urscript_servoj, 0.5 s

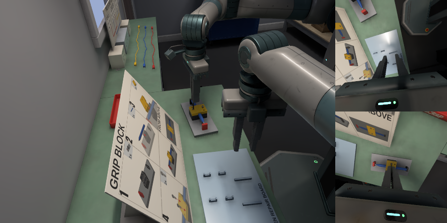R joints 95 1 -86 81 94 -94 -124, 585 117 103, 0 0 -100, 43 -90 0, 3. L joints 116 71 -102 131 -75 94 -22, 427 361 141, 0 0 -100, -99 -15 0, 30. Torso joints 603. Base. Camera 498 778 597, 22 -74 -64, -97 -21 -9
servoj([1.6530, 0.0093, -1.5049, 1.4216, 1.6350, -1.6474, -2.1656]) # right
rq_move(248) # right
servoj([2.0290, 1.2344, -1.7754, 2.2846, -1.3153, 1.6435, -0.3781]) # left
rq_move(195) # left
set_torso([0.603])
set_base([0.000, 0.000, 0.0000])

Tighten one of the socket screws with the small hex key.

servoj([1.6665, -0.0074, -1.5371, 1.3940, 1.6590, -1.6153, -0.9600]) # right
rq_move(254) # right
servoj([2.0288, 1.2335, -1.7756, 2.2848, -1.3158, 1.6430, -0.3772]) # left
set_base([0.000, 0.000, -0.0002])
